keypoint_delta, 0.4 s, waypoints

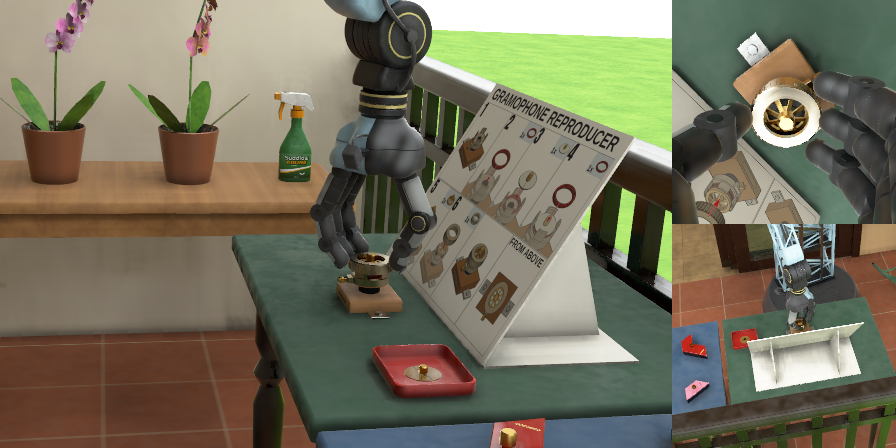R 68 380 1282, 0 100 0, -89 0 45, 51, tips 0 -36 176, 30 30 177, 0 38 178, -30 30 177. Camera 453, 1 26 96, 100 -5 0

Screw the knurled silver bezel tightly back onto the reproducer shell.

R498500499453501478547501521t500508499i500501500m500489498r500499500
